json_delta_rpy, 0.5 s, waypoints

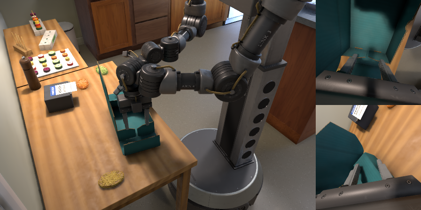R 479 -102 80, 75 5 -66, -44 -71 -55, 50. L 467 96 69, 3 13 -99, -100 9 -2, 63. Base. Camera 625 727 707, -27 -71 -65, -93 37 -2

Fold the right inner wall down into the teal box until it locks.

{"right": {"position": {"x": 5.5, "y": 4.6, "z": -14.6}, "rotation": {"roll": -10.7, "pitch": 1.2, "yaw": 5.4}, "grip": 0.40}, "left": {"position": {"x": -2.1, "y": 0.6, "z": -12.2}, "rotation": {"roll": -0.2, "pitch": -0.6, "yaw": 0.2}}}
